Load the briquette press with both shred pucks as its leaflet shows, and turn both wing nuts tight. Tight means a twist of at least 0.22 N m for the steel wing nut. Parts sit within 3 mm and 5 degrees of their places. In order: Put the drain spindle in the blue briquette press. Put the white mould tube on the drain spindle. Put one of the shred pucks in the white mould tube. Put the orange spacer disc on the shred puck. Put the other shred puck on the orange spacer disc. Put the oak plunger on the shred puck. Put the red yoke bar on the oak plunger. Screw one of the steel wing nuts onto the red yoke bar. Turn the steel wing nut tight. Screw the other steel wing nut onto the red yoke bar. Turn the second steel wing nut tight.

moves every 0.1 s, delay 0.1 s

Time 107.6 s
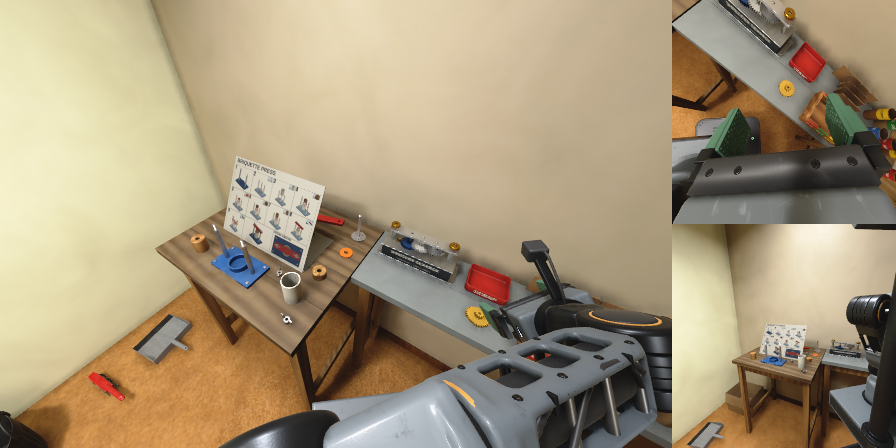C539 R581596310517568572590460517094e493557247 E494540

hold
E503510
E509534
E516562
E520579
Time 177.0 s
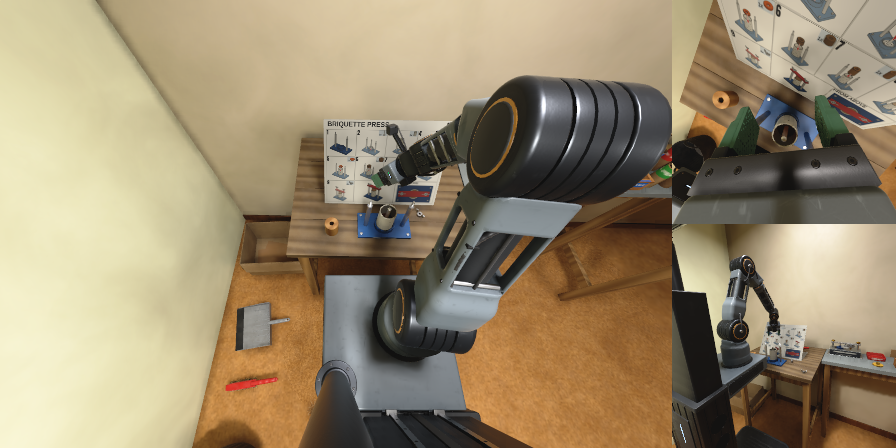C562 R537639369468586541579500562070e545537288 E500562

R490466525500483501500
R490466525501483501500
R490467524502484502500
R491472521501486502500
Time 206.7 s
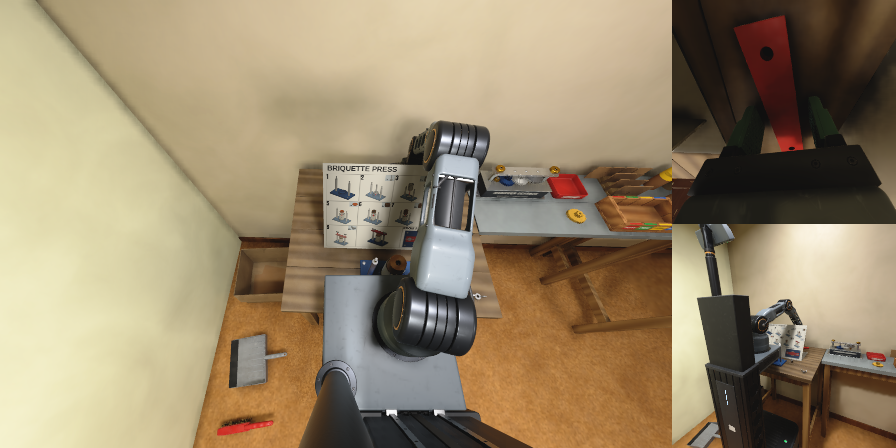C562 R571693396500600500478500598057e557585336 E500562

hold
hold
hold
hold
R500500500500500500469
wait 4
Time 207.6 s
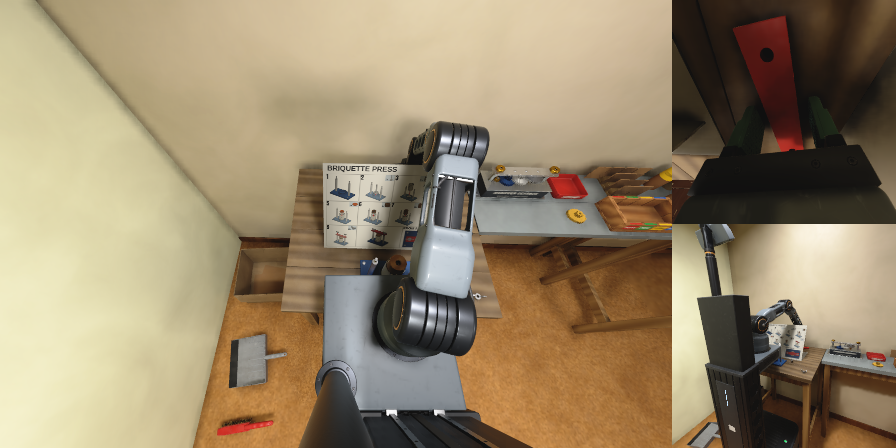C562 R571693396500600500478500598053e557585336 E500562

hold
hold
hold
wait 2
R500483500
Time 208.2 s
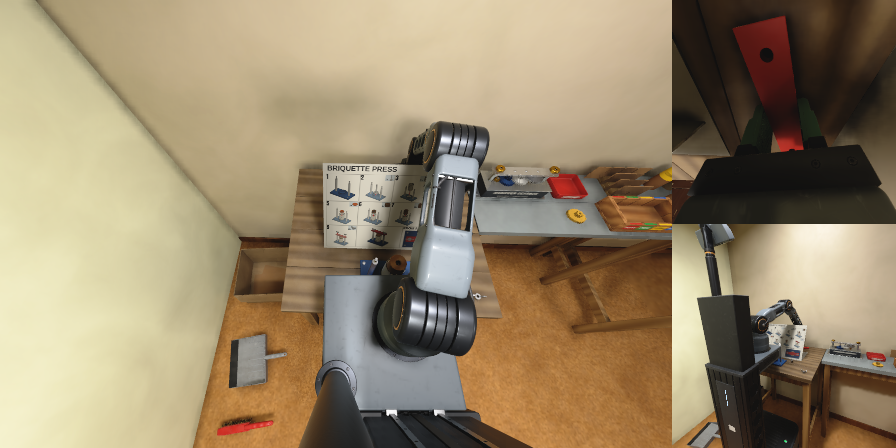C562 R571693396500600500478500598034e557585336 E500562

R500465500
R500452500
R500448500
R500447499
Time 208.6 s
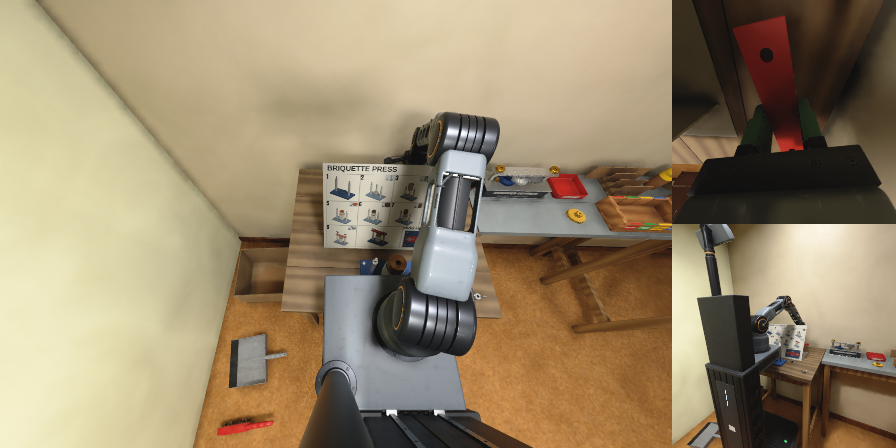C562 R571680396500600500478500598034e557576332 E500562

R499447496
R498448492
R497449488499501500500
R496450484
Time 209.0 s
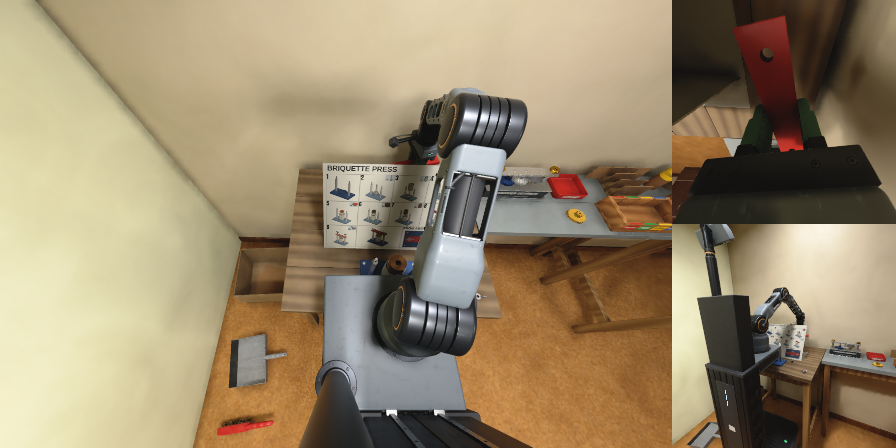C562 R571657394501600500478500598034e555563323 E500562

R496451480500501500500
R495453476500502500500
R494455472
R493458470499502500500
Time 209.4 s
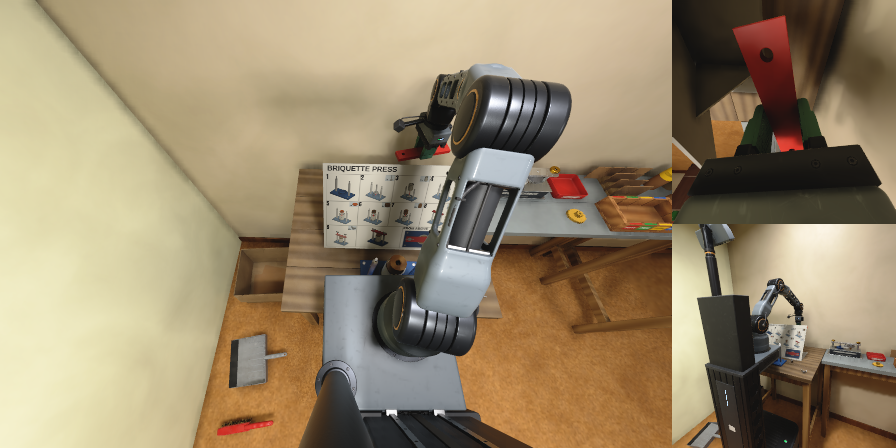C562 R569635386501600500481500598034e552549310 E500562

R493461467499503501500
R492469461500503501500
R491480454500503500500
R489496451499504500500
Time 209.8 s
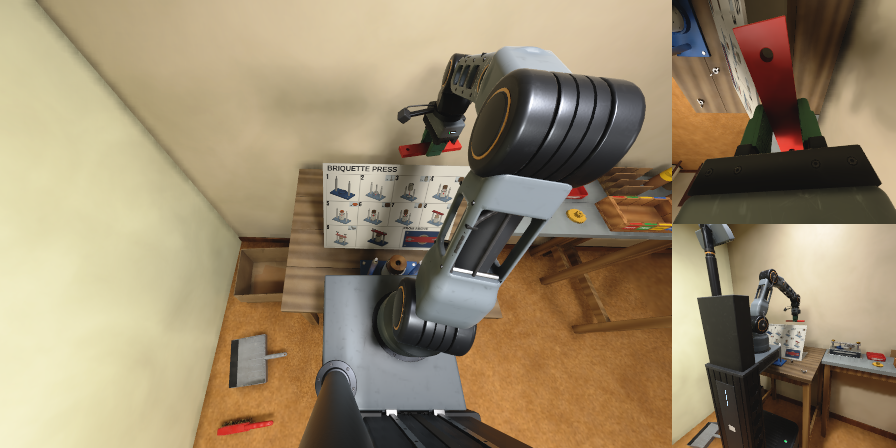C562 R566619371500600501484499599034e548539293 E500562

R489509452499504500500
R490521456499503500500
R492528461500502500500
R495532475
